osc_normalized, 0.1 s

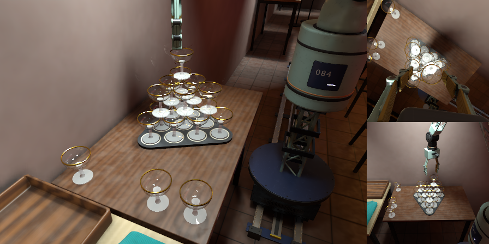R 426 -554 373, 0 -1 -100, -90 -43 0, 106. Base. Camera 1268 -163 647, -75 -33 -57, -40 92 0

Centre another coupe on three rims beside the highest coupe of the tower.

[0.134, -0.049, -0.047, -0.013, -0.003, 0.011, -0.20, 0.000, 0.000, 0.000]
